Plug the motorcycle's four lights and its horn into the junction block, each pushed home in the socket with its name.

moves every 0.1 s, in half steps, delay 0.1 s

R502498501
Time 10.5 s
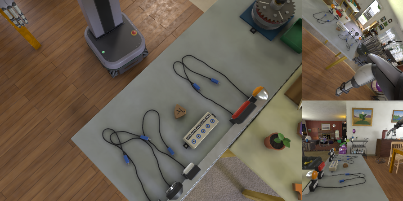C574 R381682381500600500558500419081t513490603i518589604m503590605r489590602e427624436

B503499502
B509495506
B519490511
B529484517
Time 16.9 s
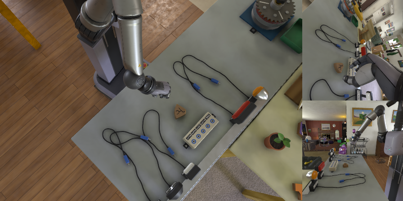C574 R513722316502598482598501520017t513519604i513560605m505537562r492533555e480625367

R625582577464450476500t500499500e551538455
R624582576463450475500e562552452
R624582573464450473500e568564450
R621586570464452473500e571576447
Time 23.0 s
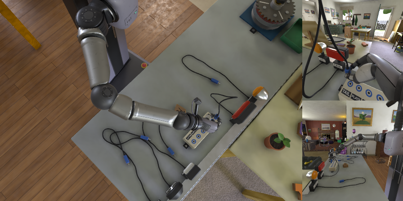C574 R570742294552567553573497432003t512528605i514549606m505538553r492536547e461689304

hold
hold
hold
R500498503500500500500
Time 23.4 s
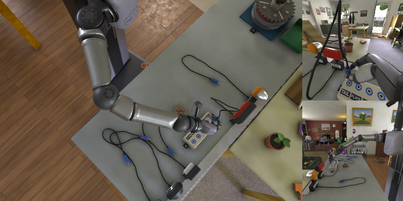C574 R570744293554565553571500429003t512529604i514550606m505538553r492536547e462691304

hold
hold
hold
hold
R496508504501500501500
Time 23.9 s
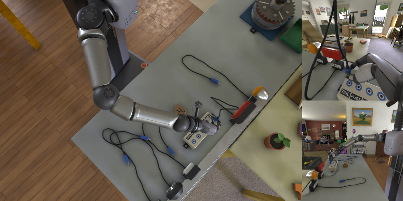C574 R570744293554565554571500429003t512529604i514550606m505538553r492536547e462691304

R494518505
R493524504
R494524503501500501500
R496520504
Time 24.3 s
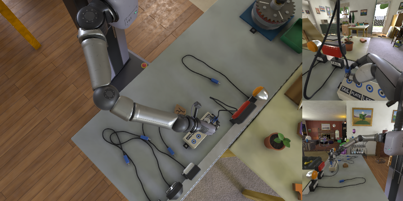C574 R570747293554565554571501429003t512529604i514550606m505538553r492536547e462692304

R498518504t504516495
R498514504499500499500
R500512503
R499508501
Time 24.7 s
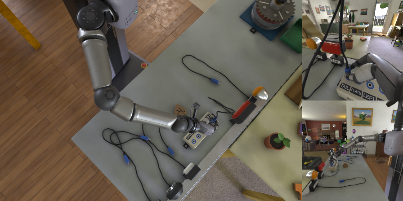C574 R569750294553565554571501429003t513528605i514549606m505538553r492536547e462695304

hold
hold
hold
R500508506497500500500t503519493i502483493
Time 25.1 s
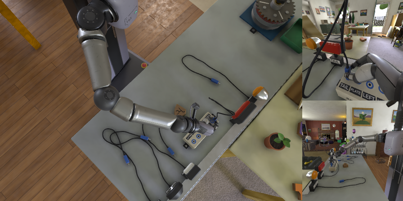C574 R569750293554565554570500429003t514528605i515549606m505538553r492536547e462696305

R500514506t503525489i503476489
R500520506496500498500t503526488i503475488
R498526504
R498528504
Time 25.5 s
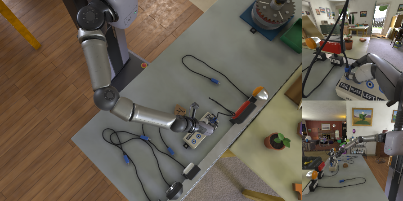C574 R569751293555565553570498429002t515530604i514550606m505538553r492536547e462696305

R498526504
R500524506t500524489
hold
hold
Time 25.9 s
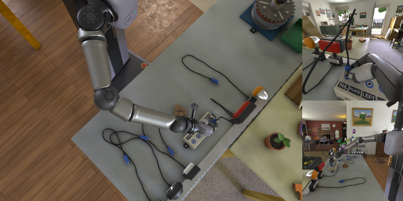C574 R569752293556564552570497428001t517531604i514550606m505538553r492536547e462698305

Rt497523490i504474487
hold
hold
R498522510
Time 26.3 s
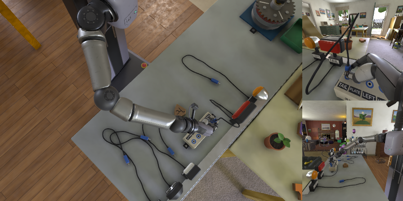C574 R569752293556564552570497428001t517531604i514551606m505538553r492536547e462698305

R497526511t499526487i505471485
R497530514t499527486i505470484
R497534514
R497536514
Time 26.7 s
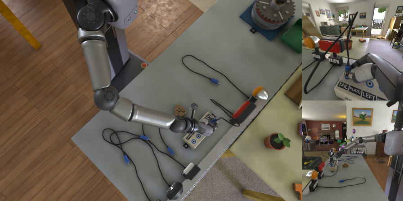C574 R569752293557564552570496428000t518532604i514551606m505538553r492536547e462699305

R497536514
hold
hold
hold
